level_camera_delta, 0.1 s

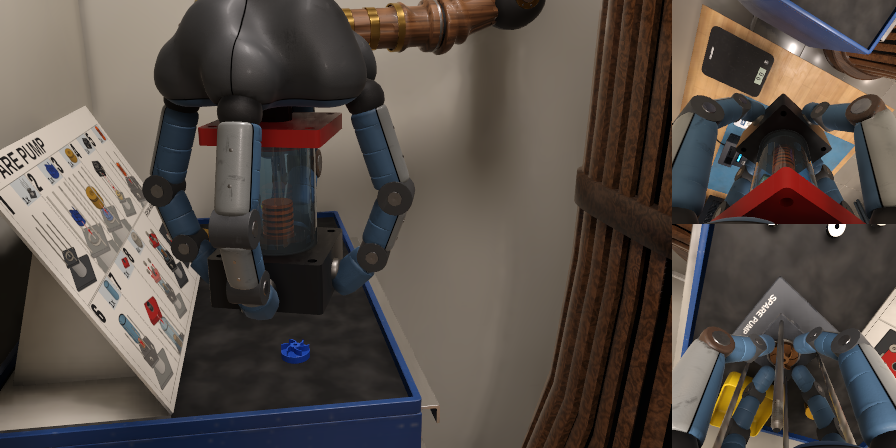R -115 304 976, 0 100 0, -97 0 23, 36, tips 0 -28 179, 28 0 179, 0 28 179, -29 0 179. L -40 155 392, 0 100 0, 19 0 98, 65, tips 0 41 179, 42 0 178, 0 -43 178, -43 1 178. Base. Camera 382, -1 31 95, 100 2 0

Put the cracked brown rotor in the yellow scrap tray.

R500500500500499500492t500503501i495500500m500495500r505500500 L500499500500500500485t500475489i465503483m499535483r535501483 B500500500
